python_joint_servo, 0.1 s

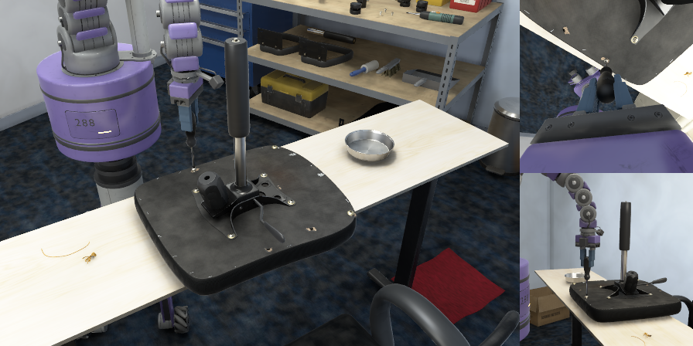R joints -32 8 -24 29 60 17 120, 336 303 211, 0 -2 -100, 94 -34 1, 29. Torso joints 103. Base. Camera 1474 411 826, -82 5 -57, 7 100 -1
arm.servo_j([-0.567, 0.144, -0.425, 0.498, 1.050, 0.297, 2.088])
arm.gripper.move(0.029)
torso.move(0.103)
base.move(0.000, 0.000, 0.000)

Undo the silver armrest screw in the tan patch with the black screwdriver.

arm.servo_j([-0.617, 0.151, -0.351, 0.506, 0.919, 0.265, 1.628])
arm.gripper.move(0.000)
